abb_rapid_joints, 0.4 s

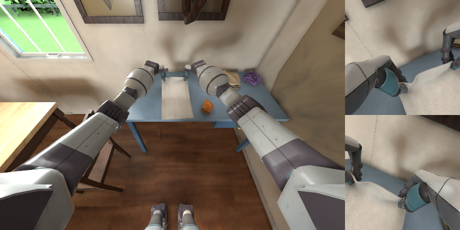R joints 66 16 -52 46 39 -39 29, 992 -110 936, 20 20 -96, 98 1 20, 0, tips 22 46 154, 31 66 155, 6 65 154. L joints 62 10 -39 47 28 -43 26, 990 77 937, 20 -21 -96, -98 0 -20, 0, tips 23 -45 155, 32 -63 155, 6 -58 153. Torso joints 570. Base. Head 0 52. Camera 101 0 1542, 61 0 -79, 0 -100 0
T_ROB_R: MoveAbsJ [65.8,15.6,-52.1,46.4,39.1,-38.9,28.9], vmax, fine, tool0;
T_ROB_R: g_MoveTo 0.0;
T_ROB_R: Set_thumb [21.6,45.8,154.2];
T_ROB_R: Set_index [31.1,65.6,155.2];
T_ROB_R: Set_middle [5.6,65.1,154.0];
T_ROB_L: MoveAbsJ [61.9,9.7,-38.7,46.6,28.1,-43.0,25.9], vmax, fine, tool0;
T_ROB_L: g_MoveTo 0.0;
T_ROB_L: Set_thumb [23.0,-44.8,154.9];
T_ROB_L: Set_index [31.8,-63.3,155.1];
T_ROB_L: Set_middle [5.7,-58.3,153.4];
Set_torso [569.6];
Set_base [0.0,0.0,0.0];
Set_head [0.1,52.1];

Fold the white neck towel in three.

T_ROB_R: MoveAbsJ [65.7,15.6,-52.1,46.4,39.2,-38.9,28.8], vmax, fine, tool0;
T_ROB_R: Set_thumb [23.6,66.3,147.2];
T_ROB_R: Set_index [29.1,52.3,149.7];
T_ROB_R: Set_middle [6.3,61.8,152.0];
T_ROB_L: MoveAbsJ [61.9,9.6,-38.7,46.5,28.2,-43.0,25.9], vmax, fine, tool0;
T_ROB_L: Set_thumb [23.0,-68.7,146.5];
T_ROB_L: Set_index [29.3,-48.6,149.8];
T_ROB_L: Set_middle [5.9,-55.5,151.9];
Set_base [-0.1,0.0,0.0];
Set_head [0.2,52.1];
